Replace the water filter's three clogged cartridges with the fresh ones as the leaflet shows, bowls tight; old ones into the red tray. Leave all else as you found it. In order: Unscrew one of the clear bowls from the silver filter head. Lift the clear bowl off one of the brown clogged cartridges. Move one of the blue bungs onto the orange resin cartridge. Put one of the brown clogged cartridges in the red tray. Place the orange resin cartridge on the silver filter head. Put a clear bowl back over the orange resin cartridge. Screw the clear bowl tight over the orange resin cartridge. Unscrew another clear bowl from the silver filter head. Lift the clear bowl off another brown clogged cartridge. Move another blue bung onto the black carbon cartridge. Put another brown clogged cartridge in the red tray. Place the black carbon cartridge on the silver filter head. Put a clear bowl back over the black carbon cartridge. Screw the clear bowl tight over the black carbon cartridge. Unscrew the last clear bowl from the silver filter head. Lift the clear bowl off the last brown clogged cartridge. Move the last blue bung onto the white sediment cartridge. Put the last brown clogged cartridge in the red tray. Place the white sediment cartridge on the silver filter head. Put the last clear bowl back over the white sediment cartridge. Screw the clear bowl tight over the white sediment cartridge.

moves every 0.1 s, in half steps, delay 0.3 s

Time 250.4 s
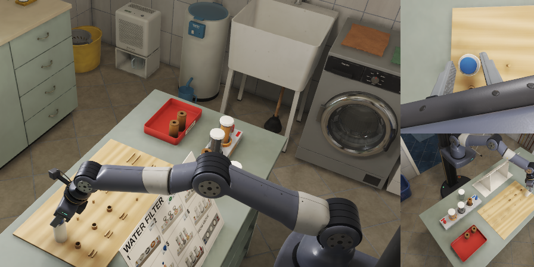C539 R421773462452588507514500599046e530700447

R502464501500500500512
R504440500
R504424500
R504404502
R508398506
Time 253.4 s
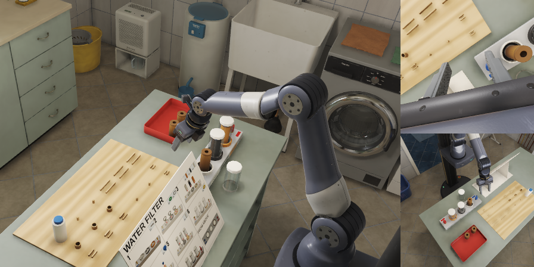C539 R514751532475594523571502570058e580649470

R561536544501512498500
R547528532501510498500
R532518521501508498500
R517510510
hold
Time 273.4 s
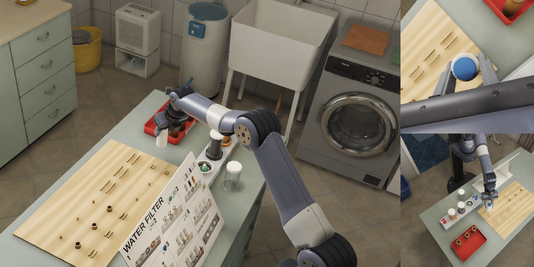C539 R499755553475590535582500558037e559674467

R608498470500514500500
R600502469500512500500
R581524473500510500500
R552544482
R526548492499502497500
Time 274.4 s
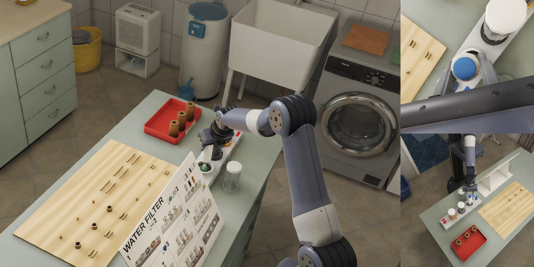C539 R534765546481590539590500543037e574660463

hold
hold
hold
R500500496
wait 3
R500510500
R502522501
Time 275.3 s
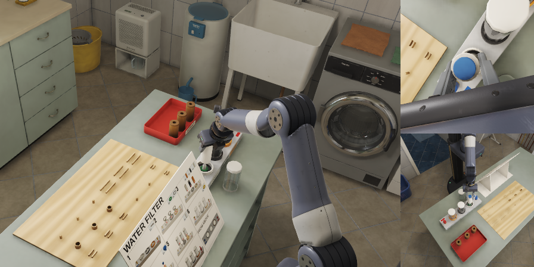C539 R534765546481590539590500543037e574660463

R502528501
R503524499
R501522498
R501522498
R501522498
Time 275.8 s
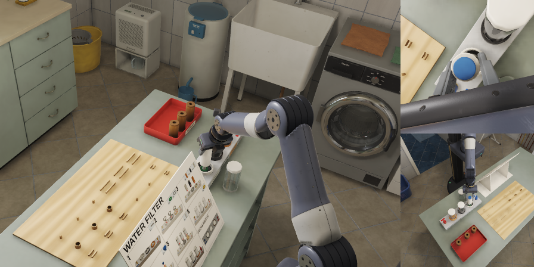C539 R534771546481590539590500543037e573663465

R501518498
R501510498
hold
hold
R501502498500500500521
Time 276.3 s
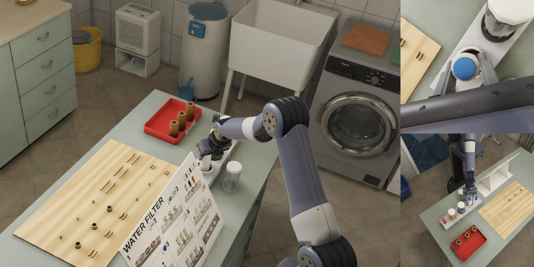C539 R534776546481590539590500543037e572666467

hold
R500500500
hold
hold
hold
hold
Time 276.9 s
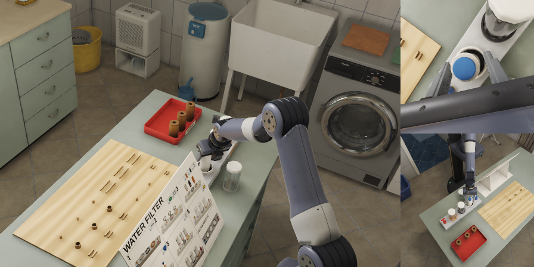C539 R534776546481590539590500543058e572666468

hold
R501482498
R501462498500500500522
R501438498
R503422499500498500500
R511416494497492497500
R521424488493486490500
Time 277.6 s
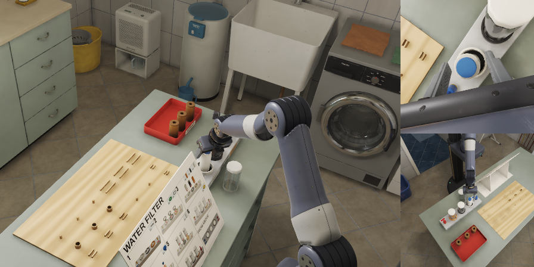C539 R534767546481590539590500543072e574662465

R532460484490480484500
R540500479487474481500
R543518478486470483500
R543520478486470483500
R544518476484470482500
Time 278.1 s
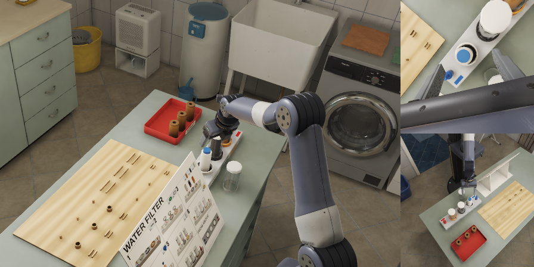C539 R541755543485594530582495557080e578656459

R542518475483470484500
R544518476484470486500
R543518478483470488500
R539516478483472488500
R535514481484476491500
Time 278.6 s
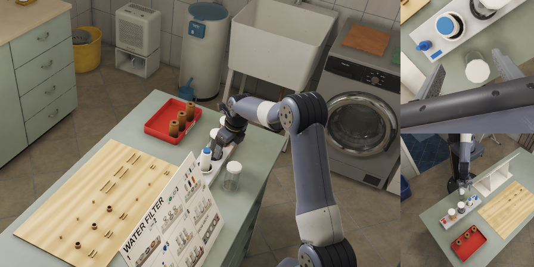C539 R552761537494599513562493578080e581657462

R527512484488480492500
R518508489493486497500
R507502494496494498500
hold
hold
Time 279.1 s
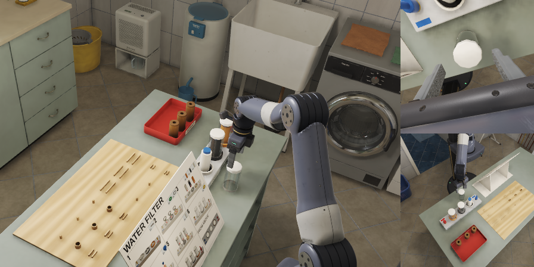C539 R560764533499600501543500590080e583659465

hold
R500514500
R500532500
R500552500
R500560500
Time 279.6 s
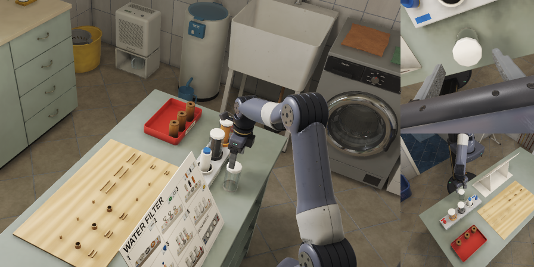C539 R560766532500600500543500590080e582660466

R501554498
R501540498
R501520498
hold
hold
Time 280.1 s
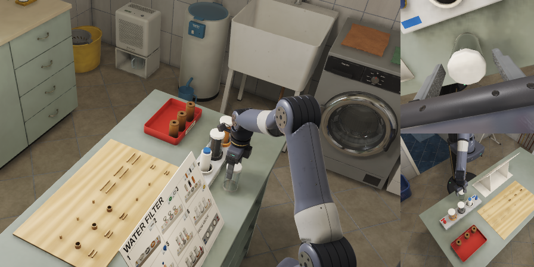C539 R560780533500600500543500590080e580666472

R501498498500500500460
R501500498500500500460
R501500498500500500460
R501498498500500500460
R501498498500500500460
R500498500502500501490
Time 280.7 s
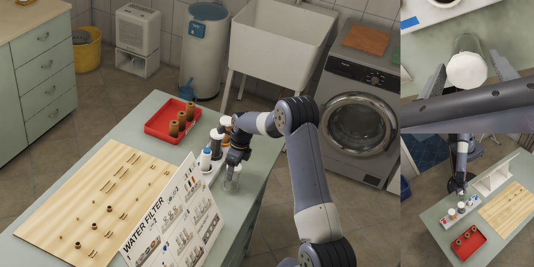C539 R560780533500600500543500590063e580667472

R500498500502500501490
R501498498500500500490
hold
hold
hold
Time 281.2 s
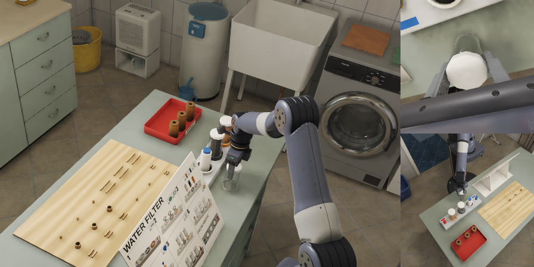C539 R560780533500600500543500590055e580667472

hold
R501482498
R501464498
R498442499
R493424501500496500500
R481412509500484500500
R467410514500472500500
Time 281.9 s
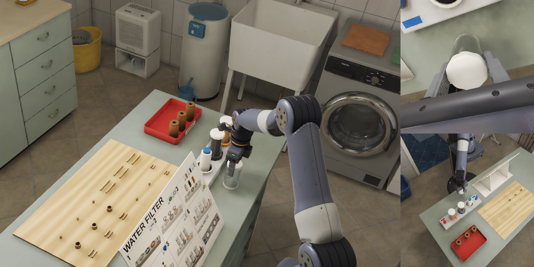C539 R560773533500600500543500590055e581663469

R459416518500468500500
R455422521500466500500
R455432521500464500500
R456446519500464500500
R455462521500462500500
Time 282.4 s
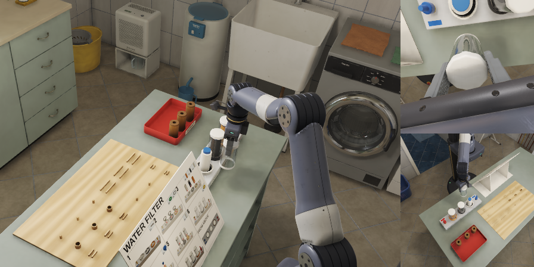C539 R551751537500600500520500598055e579659464

R455480521500464500500
R459490518502468501500
R465492515502472501500
R475494511500478500500
R485496509500486500500
